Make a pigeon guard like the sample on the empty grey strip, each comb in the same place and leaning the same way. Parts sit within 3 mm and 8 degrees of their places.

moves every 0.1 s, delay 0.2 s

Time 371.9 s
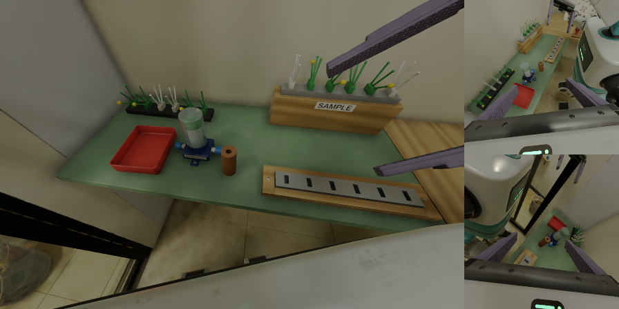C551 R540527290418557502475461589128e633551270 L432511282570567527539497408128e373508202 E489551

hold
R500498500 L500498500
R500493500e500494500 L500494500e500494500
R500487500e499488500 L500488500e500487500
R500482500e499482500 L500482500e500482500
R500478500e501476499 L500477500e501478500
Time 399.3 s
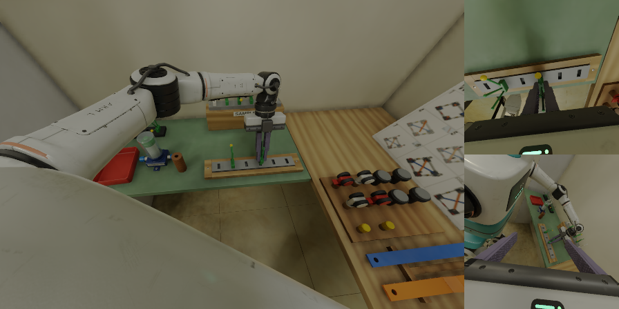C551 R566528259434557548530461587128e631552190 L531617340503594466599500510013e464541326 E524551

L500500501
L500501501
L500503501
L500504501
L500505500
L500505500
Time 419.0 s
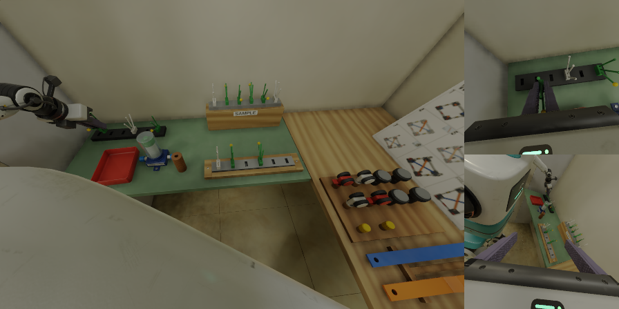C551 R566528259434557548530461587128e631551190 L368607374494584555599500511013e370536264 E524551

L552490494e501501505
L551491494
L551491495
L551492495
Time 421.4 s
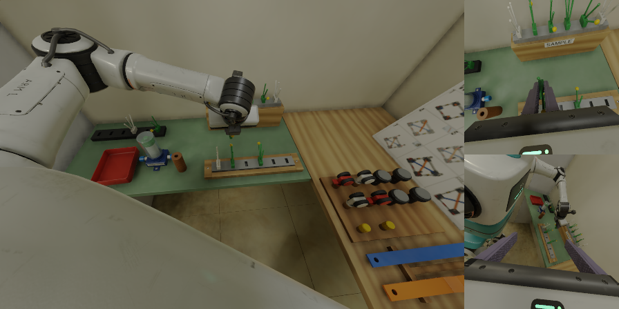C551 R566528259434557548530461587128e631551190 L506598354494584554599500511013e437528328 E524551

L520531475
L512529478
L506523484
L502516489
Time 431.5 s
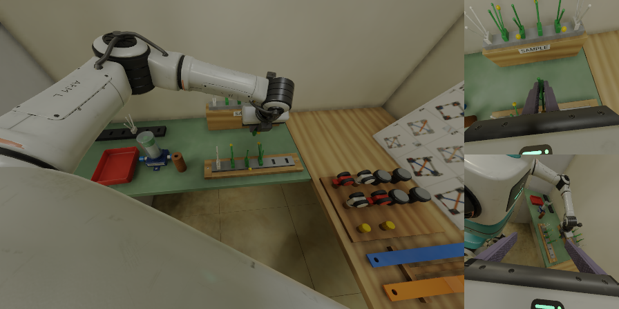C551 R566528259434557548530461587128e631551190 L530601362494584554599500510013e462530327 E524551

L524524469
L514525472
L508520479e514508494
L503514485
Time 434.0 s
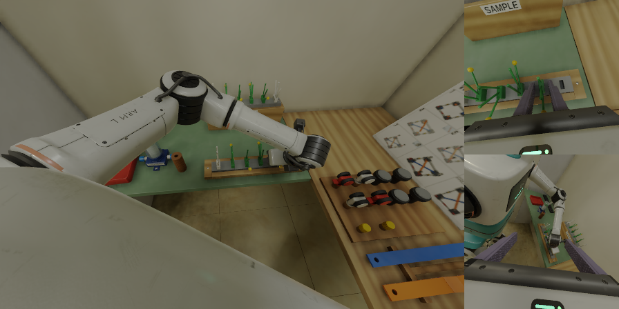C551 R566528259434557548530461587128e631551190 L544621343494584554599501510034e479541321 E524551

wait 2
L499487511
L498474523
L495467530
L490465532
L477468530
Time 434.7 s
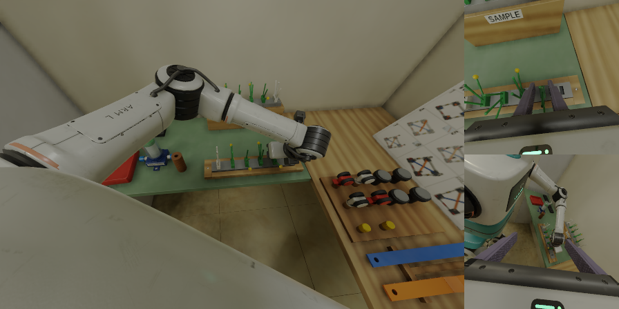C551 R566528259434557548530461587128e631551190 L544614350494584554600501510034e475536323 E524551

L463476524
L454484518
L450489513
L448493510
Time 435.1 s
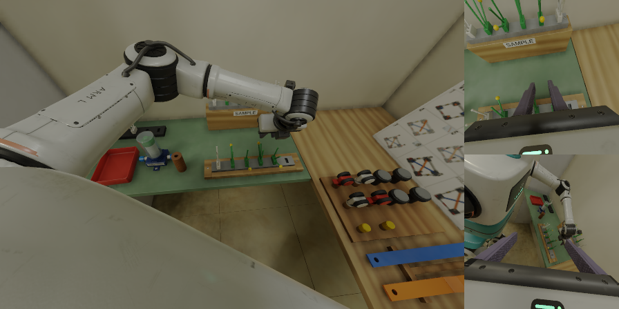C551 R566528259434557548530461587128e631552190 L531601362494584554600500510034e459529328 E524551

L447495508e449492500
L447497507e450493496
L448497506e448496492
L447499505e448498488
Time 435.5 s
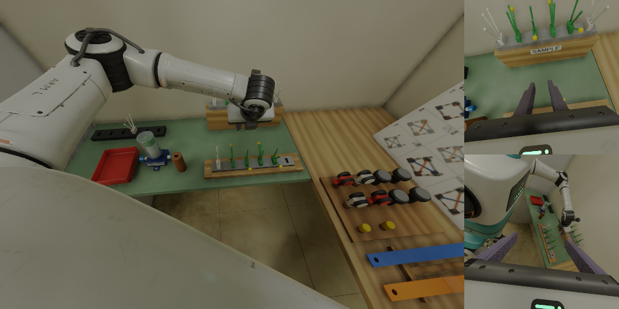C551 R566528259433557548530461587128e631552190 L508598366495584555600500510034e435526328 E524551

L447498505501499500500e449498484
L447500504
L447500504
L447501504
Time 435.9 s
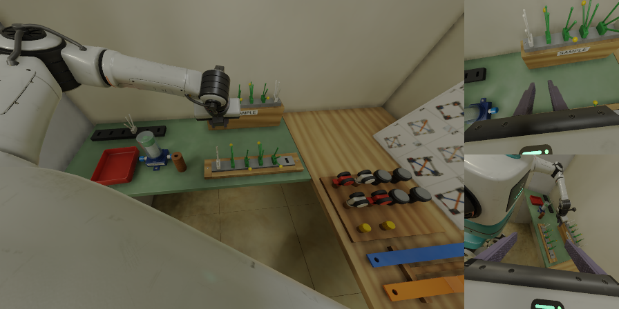C551 R566527259434557548530461587128e631551190 L484597368495583555599499510034e412526321 E524551

L447501503500500501500
L447501503
L447501503
L447500503
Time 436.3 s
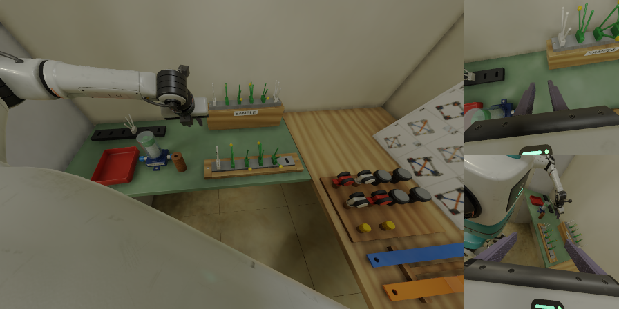C551 R566527259434557548530461587128e631551190 L461598369494583555600500510034e392529306 E524551

L446501503
L446501503
L447501503
L447501503501499500500
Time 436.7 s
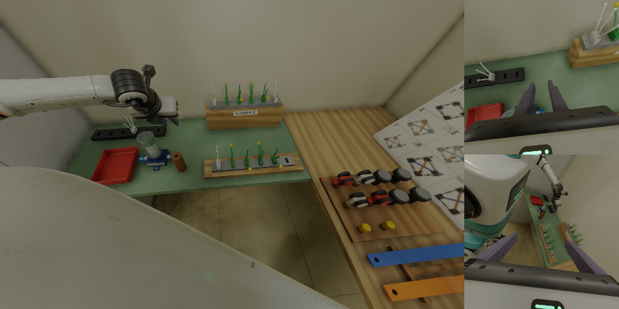C551 R566527259434557548530461587128e631551190 L437598370494583555599500510034e378533288 E524551

L447501503e487509464
L447501503e490510468
L448501503e493509473
L451501502500500501500
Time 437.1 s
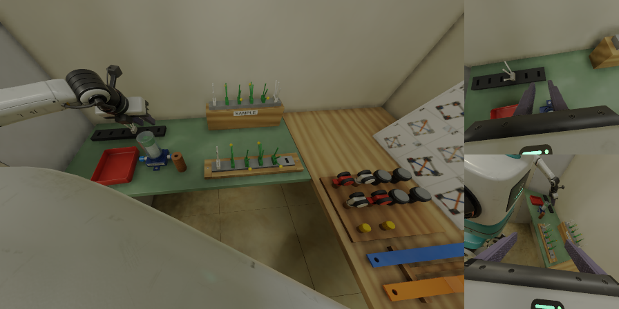C551 R566527259434557548530461587128e631551190 L413598371494583556599500511034e372536272 E524551

L456500502
L466500502
L477500501
L489500501
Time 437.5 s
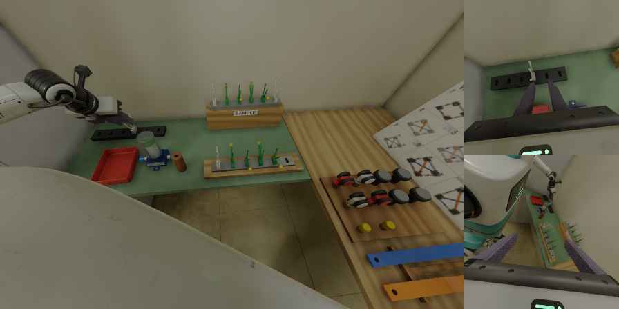C551 R566527259434557548530461587128e631551190 L392599372494583556599500511034e370538264 E524551

hold
L500500500
hold
hold
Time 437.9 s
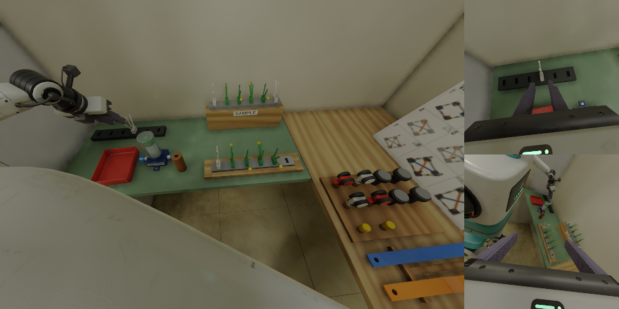C551 R566527259434557548530461587128e631551190 L388599372494583556599501511034e370538263 E524551

L499513508
L498526516
L498534521500500499500
L498536523
L498533522
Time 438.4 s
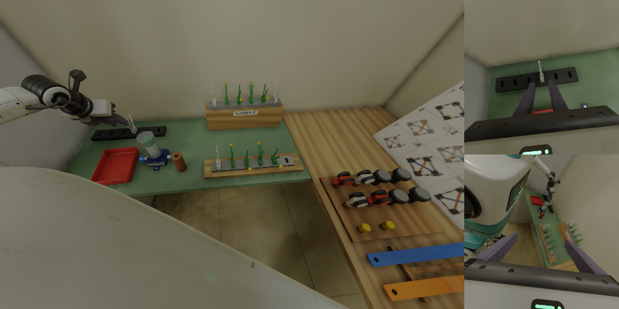C551 R566527259434557548530461587128e631551190 L387606377494583556599500511034e371536270 E524551

L498528518
L498520513
L499513509
L500507504
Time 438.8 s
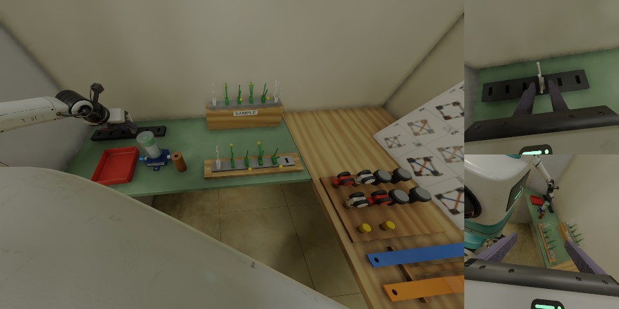C551 R566527259434557548530461587128e631551190 L386619385494583556599500511034e374535280 E524551

hold
hold
L500499500500500500466
hold
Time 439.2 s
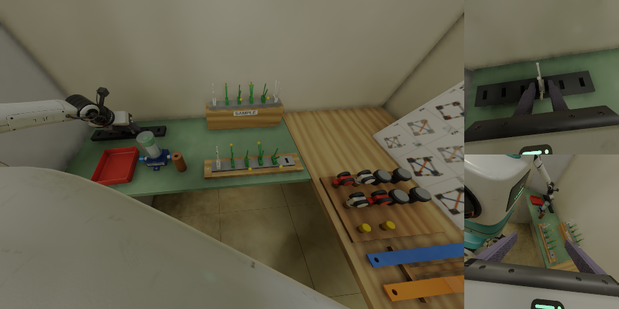C551 R566528259434557548530461587128e631551190 L386623388494583556599500511034e376535284 E524551

hold
hold
hold
hold
hold
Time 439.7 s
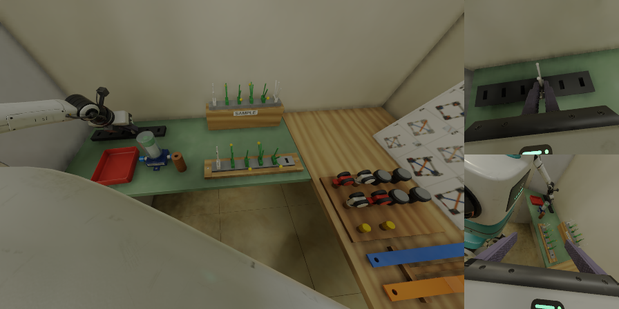C551 R566527259434557548530461587128e631551190 L386623388494583556599500511013e376535284 E524551

hold
L500491500
L502481500
L514476498
L529476496
L541481495
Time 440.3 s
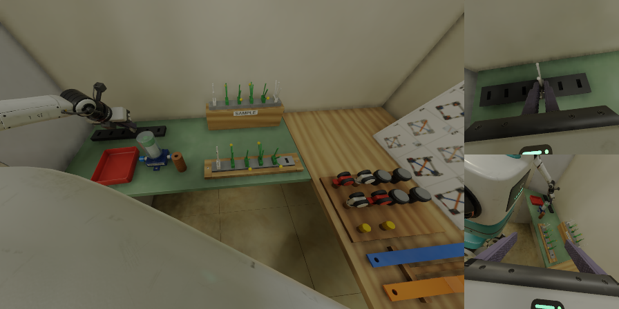C551 R566527259434557548530461587128e631551190 L389616387494583556599499511013e375534281 E524551

L548487494
L551491494
L552493494
L553495493
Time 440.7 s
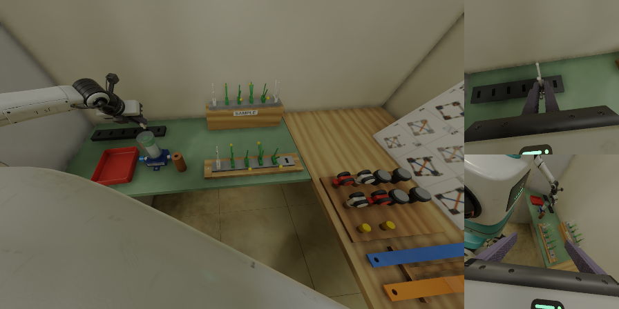C551 R566528259434557548530461587128e631551190 L409609385494583556599500511013e376534285 E524551

Re500499500 L553495493e515493526
L552496493
L552495494
L552498493
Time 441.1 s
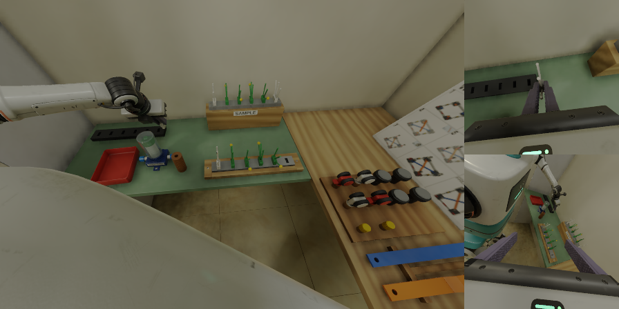C551 R566528259434557548530461587128e631551190 L433606382494583556599500511013e383531296 E524551

L552497494
L553497493
L553497493e536492530
L552498493
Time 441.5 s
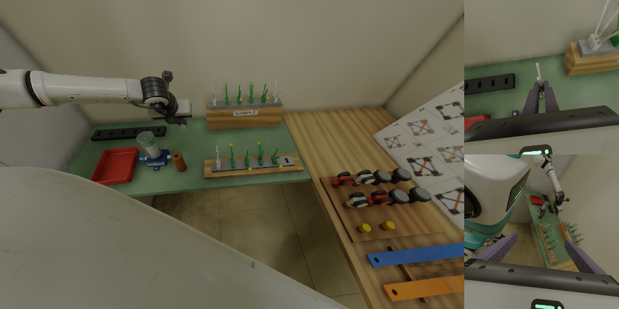C551 R566528259434557548530461587128e631551190 L456605379494583556599500511013e395529309 E524551

L552498493
L552499493
L552498493e545497520
L552498492e548496517
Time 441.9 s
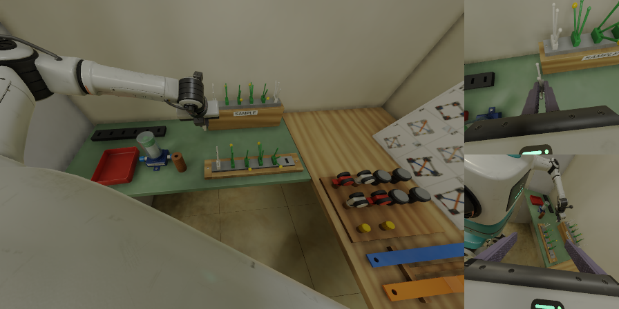C551 R566528259434557548530461587128e631552190 L479605376494583556599500511013e414527321 E524551

L552499491e548498513
L552500491
L552500491
L552501489
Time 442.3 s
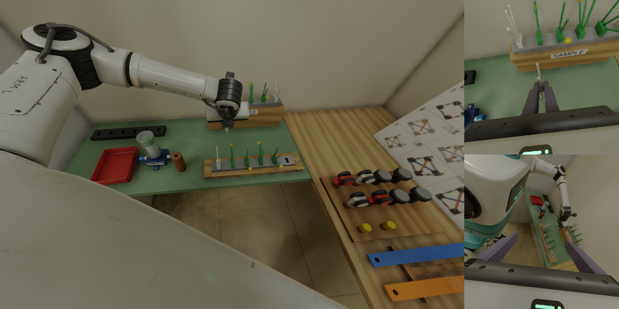C551 R566527259434558548530461587128e631550190 L503603373494583556599500511013e435525328 E524551

L551501488500501500500
L551502486
L551503485e548505493
L550504483e550505489
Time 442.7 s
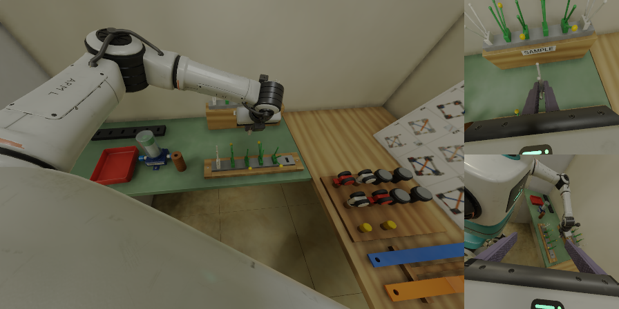C551 R566527259434557548530461587128e632550190 L523604368494583555599500511013e452527329 E524551

L548506481e547507486
L545510477
L542512473
L532514471
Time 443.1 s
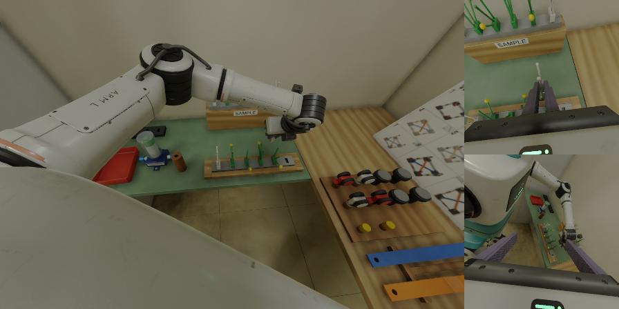C551 R566528259434557548530461587128e631551190 L545607360494583555599501511013e474531324 E524551

L522515471
L512513477
L505510484
L501505492
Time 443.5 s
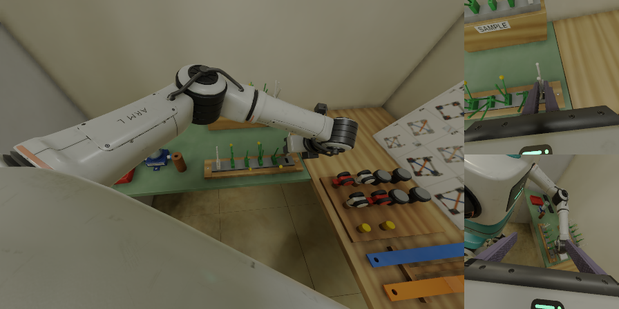C551 R566528259434557548530461587128e631551190 L558614347494583556599500510013e490537315 E524551

hold
hold
L500500500
hold
hold
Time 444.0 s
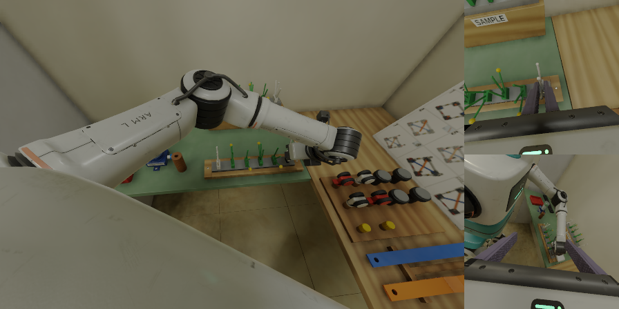C551 R566528259434557548530461587128e631551190 L558615345494583556599500510013e490538315 E524551

L500501499
L499503499
L499505499
L500506500
L500505500
L500505500
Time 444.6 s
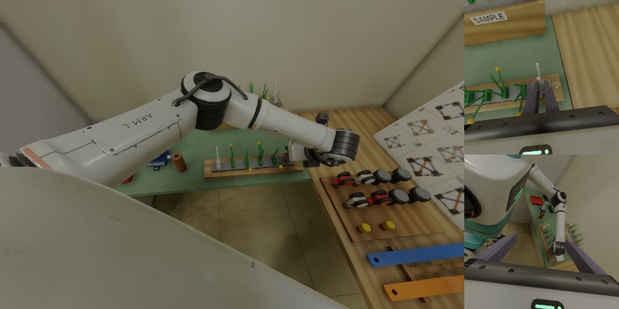C551 R566528259434557548530461587128e631551190 L558617345494583556599500510013e491539315 E524551

L500505500
L500505500
L500505500
L500505500
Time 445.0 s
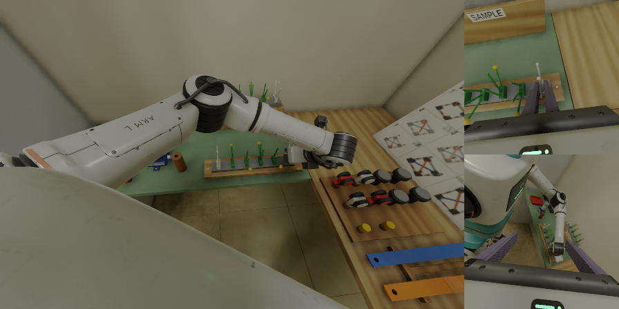C551 R566528259434557548530461587128e631551190 L558619344494583555599500510013e491540315 E524551

L500504500500500500521
hold
hold
hold
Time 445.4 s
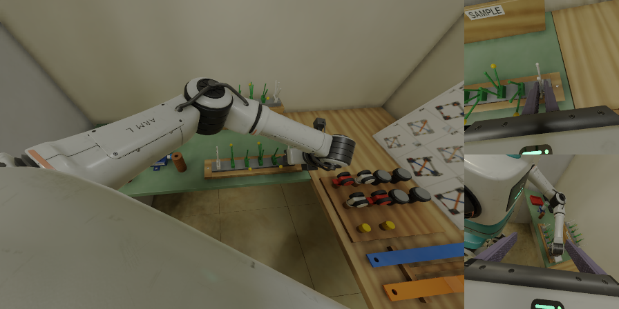C551 R566528259434557548530461587128e631551190 L558621345494583556599500510016e491541314 E524551

hold
hold
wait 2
L500485500
L500470500
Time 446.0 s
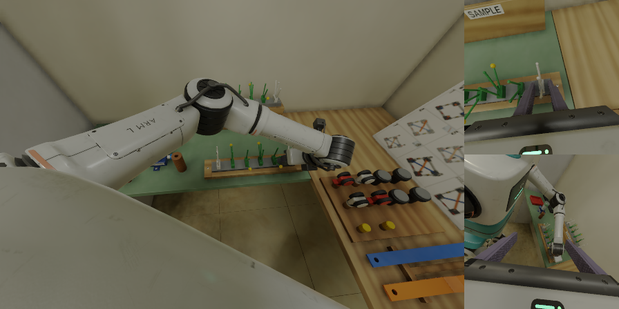C551 R566528259434557548530461587128e631551190 L558621344494583555599500510034e491541314 E524551

L499460500
L497456501
L492455503
L486457506500500500540
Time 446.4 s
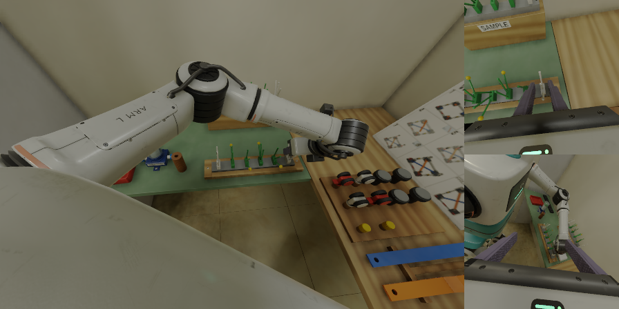C551 R566528259434557548530461587128e631551190 L558605345495583556600500510034e488532317 E524551

L479462509500500500540
L475469511500500500540
L477477511500499501540
L483484508500499501540
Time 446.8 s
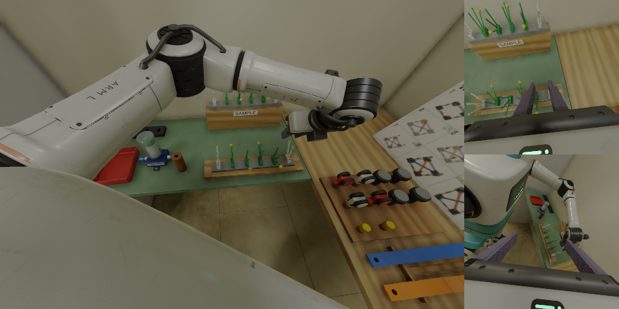C551 R566528259434557548530461587128e631552190 L551589348495583556600499510042e482524320 E524551

L491492504500500500540
L497498501500500500540
L500500500500500501540
L501500500500500500540
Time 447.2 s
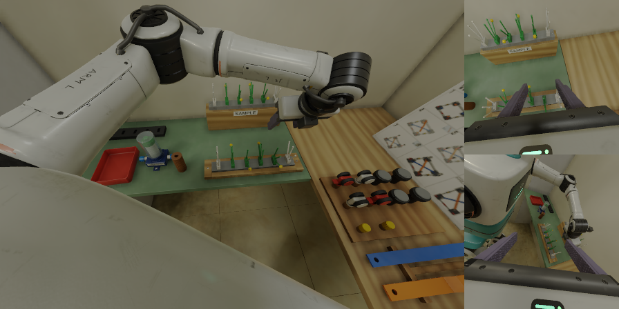C551 R566528259434557548530461587128e631551190 L544583350495583556600499510074e474520323 E524551

L500500501500500500540
L500500501500500500540
L500500500500500500540
L500500499500500500540
